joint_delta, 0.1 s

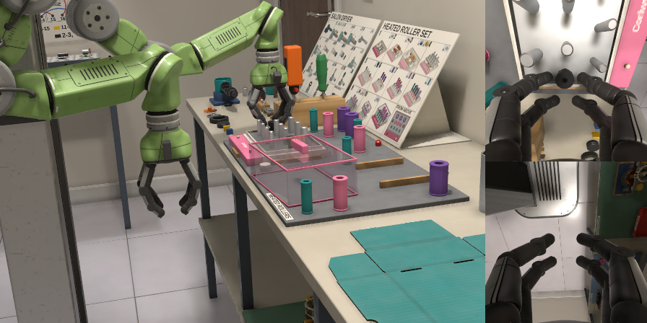R joints -23 -66 23 136 37 -113 62, 139 -174 813, 0 0 -100, 100 -3 0, 29, tips 19 -22 147, 18 22 146, -18 22 147, -18 -22 146. L joints 13 -17 53 73 125 141 112, 449 283 843, -1 0 -100, -100 0 1, 32, tips 19 22 146, 18 -26 146, -18 -16 144, -18 17 144. Torso joints 717. Base. Camera 51 -1343 1245, 18 94 -29, 98 -21 -6

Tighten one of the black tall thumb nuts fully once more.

R500500500500500500500501i500500500m500500500r500500499 L500500500500500500500499t500501500i500502501m500495502r500504501 B500500500
